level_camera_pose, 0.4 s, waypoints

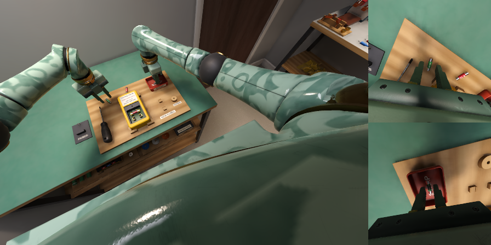R -145 493 462, 0 100 1, 49 1 -87, 20. L -380 491 348, 0 100 0, 64 0 76, 30. Camera 535, 0 91 41, 100 0 0
R464623366500600501549501413020 L405623337500600500564500576030

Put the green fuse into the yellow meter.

R471612360483597514547521414020 L405623337500600500564500576020
